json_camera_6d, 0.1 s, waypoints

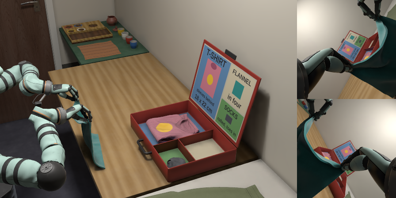R -245 84 1573, 58 56 60, 54 -81 23, 0, tips 11 36 105, 18 42 105, 3 43 107. L -318 0 1728, 59 55 59, -80 50 33, 0, tips 14 -34 106, 18 -44 106, 3 -38 105. Base. Camera 1882, -2 -86 -51
{"right": {"position": [-0.245, 0.084, 1.573], "rotation": [-0.610, -0.193, 0.768, 0.543, -0.809, 0.227], "gripper": 0.000, "thumb": [0.011, 0.036, 0.105], "index": [0.018, 0.042, 0.105], "middle": [0.003, 0.043, 0.107]}, "left": {"position": [-0.318, 0.000, 1.728], "rotation": [0.110, 0.669, -0.735, -0.803, 0.496, 0.331], "gripper": 0.000, "thumb": [0.014, -0.034, 0.106], "index": [0.018, -0.044, 0.106], "middle": [0.003, -0.038, 0.105]}, "base": [0.000, 0.000, 0.000]}

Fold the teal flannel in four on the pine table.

{"right": {"position": [-0.257, 0.067, 1.562], "rotation": [-0.611, -0.208, 0.764, 0.573, -0.782, 0.245], "gripper": 0.000, "thumb": [0.018, 0.077, 0.079], "index": [0.014, 0.014, 0.088], "middle": [0.005, 0.027, 0.097]}, "left": {"position": [-0.331, -0.028, 1.718], "rotation": [0.099, 0.664, -0.742, -0.824, 0.472, 0.313], "gripper": 0.000, "thumb": [0.018, -0.076, 0.079], "index": [0.015, -0.015, 0.089], "middle": [0.005, -0.025, 0.096]}, "base": [0.000, 0.000, 0.000]}
